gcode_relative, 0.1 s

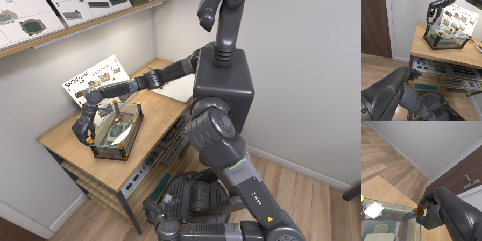R 548 74 129, 3 3 -100, 31 95 4, 9, tips 11 30 125, 21 63 126, 6 45 69, -10 42 62, -21 41 56. L 154 259 54, -21 -73 -66, -97 9 21, 96, tips 15 12 123, 21 -106 124, 4 -106 125, -13 -107 122, -28 -104 102. Base. Camera 43 551 804, 10 -71 -70, -99 -15 1

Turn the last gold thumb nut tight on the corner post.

T1 G91 G1 X0.0 Y0.0 Z0.0 A0.0 B0.0 C0.0 S0.0
T1 M100 (index) -1.0 0.0 0.1
